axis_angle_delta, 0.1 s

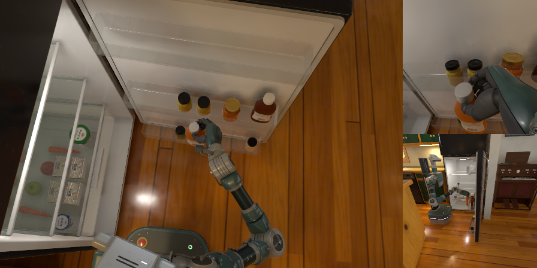R 564 -104 620, 29 65 -71, 95 -30 12, 30, tips 14 27 124, 21 75 125, 3 68 125, -12 66 122, -28 68 109. Camera 169 -164 1827, 30 3 -95, 9 -100 0

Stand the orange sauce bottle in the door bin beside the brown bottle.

position: 0.3 3.1 4.9; rotation: 0.04 -0.17 0.98 2.5; gripper: 1.5; thumb: 0.6 2.7 -1.0; index: 0.0 -1.4 -0.3; middle: 0.1 -1.1 -0.3; ring: 0.0 0.0 0.0; little: 0.0 0.1 0.0
